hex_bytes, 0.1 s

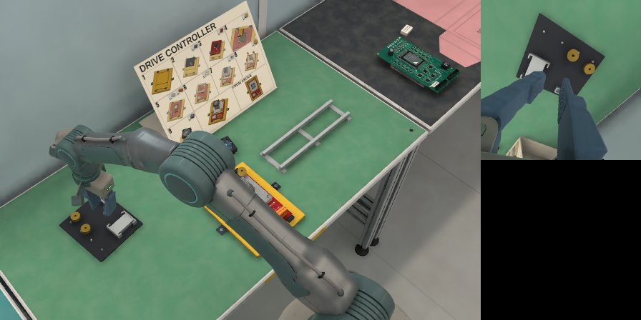R -366 1191 751, -4 100 3, -89 -5 46, 28. Base. Camera 1273, 0 80 60, 100 -1 0

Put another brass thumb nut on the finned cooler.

8638E081F81580673EAFE800800800
